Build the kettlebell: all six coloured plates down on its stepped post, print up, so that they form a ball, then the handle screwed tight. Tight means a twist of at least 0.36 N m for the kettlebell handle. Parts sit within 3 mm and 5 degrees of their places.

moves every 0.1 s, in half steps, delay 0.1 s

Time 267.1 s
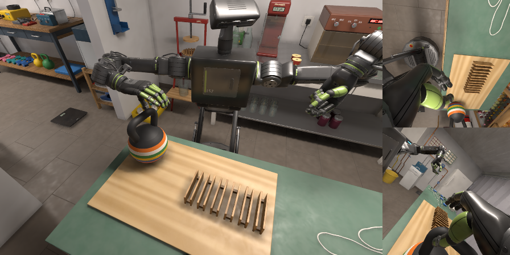C542 R468602392553581477577442474085t514496624i521596625m504596625r488596622l473596606e404595475 L595587367412532465474406480013t515467624i524439626m507439625r490460566l478460559e667590428

R520496496
R518498496500500498500t504516501
hold
Rt504519502
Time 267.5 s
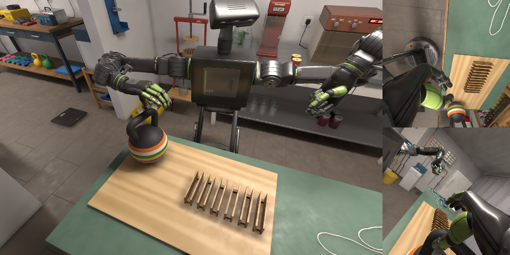C542 R470601391553581477577442474087t514494623i521596625m504596625r488596622l473596606e404594474 L595587367412532465474406480013t515467624i524439626m507439625r490460566l478460559e667590428

Rt505520502
R506496500 Lt500506500i499495499m500494500
R492486504t505520502 Lt500518500i499483499m500482500
R478468508 Lt500524500i500476500m499478501
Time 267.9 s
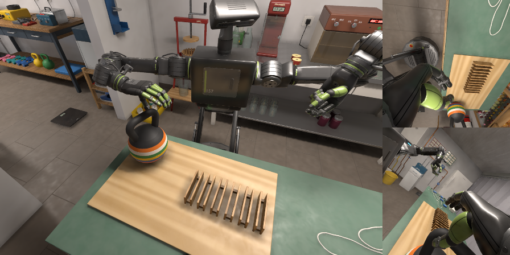C542 R469601392554581478577442474080t518501625i521596625m504596625r488596622l473596606e404595474 L595587367412532465474406480027t515474625i524433625m507432625r490460566l478460559e667590428

R478442506t501514501 Lm499483500
R488424506t498498500
R510424520t497487499
R532434536t497486499
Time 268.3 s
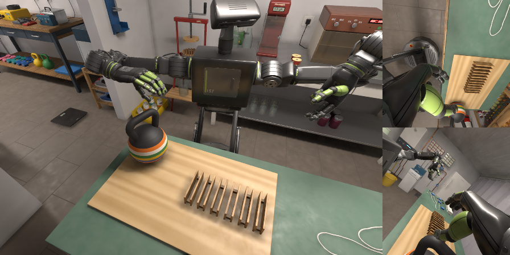C542 R467586394554581477577441474073t517508626i521596625m504596625r488596622l473596606e404593473 L595587367412532464474406480062t515492624i524415626m506415625r490460566l478460559e667590428

R548454552t498490499
R556472562
R560482566
R560484566
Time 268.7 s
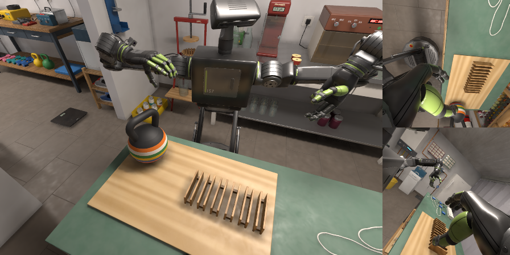C542 R479579407554581477577441474083t516498625i521596625m504596625r488596622l473596606e404593477 L595587367412532465474406480063t515492624i524414626m506415625r490460566l478460559e667590428

R558484564
R554484558
R544486546
R532490534
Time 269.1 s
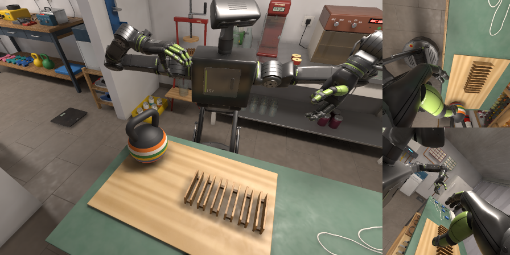C542 R491576420554581477577441474083t516498625i521596625m504596625r488596622l473596606e404594480 L595587368412532465474406480063t515492624i524414626m506415625r490460566l478460559e667590428

R516494518
hold
hold
hold
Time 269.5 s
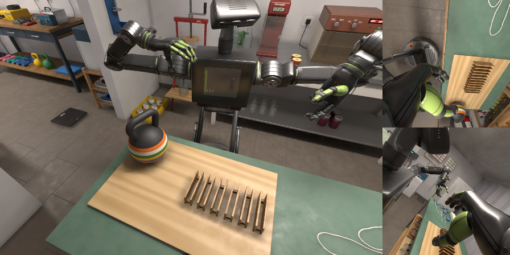C542 R493575422554581477577441474083t516498625i521596625m504596625r488596622l473596606e404593480 L595587367412532465474406480063t515492624i524414626m506415625r490460566l478460559e667590428

hold
hold
L500500496
R498500498
hold
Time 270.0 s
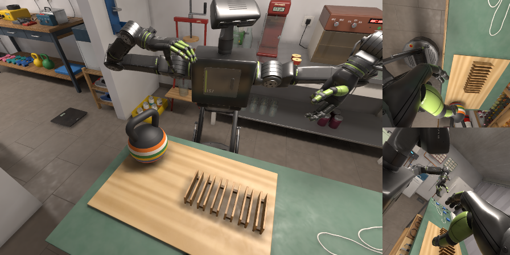C542 R493575422555581477577441474083t516498625i521596625m504596625r488596622l473596606e404594480 L596587367412532465474406480063t515492624i524414626m506415625r490460566l478460559e667590428

L498500498
hold
hold
hold
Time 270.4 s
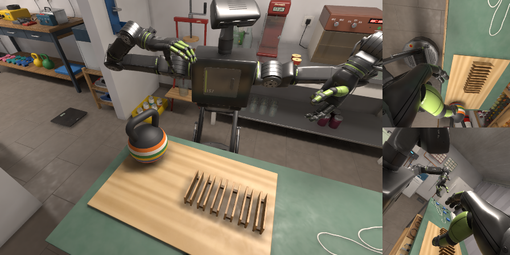C542 R493575422555581477577441474083t516498625i521596625m504596625r488596622l473596606e404594480 L595587367412532465474406480063t515492624i524414626m506415625r490460566l478460559e667589428

hold
hold
hold
hold
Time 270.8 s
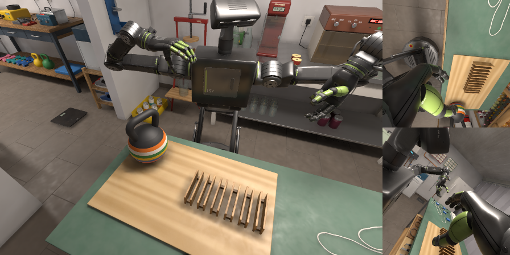C542 R493575422555581477577441474083t516498625i521596625m504596625r488596622l473596606e404594480 L595587367412532465474406480063t515492624i524414626m506415625r490460566l478460559e667589428

done
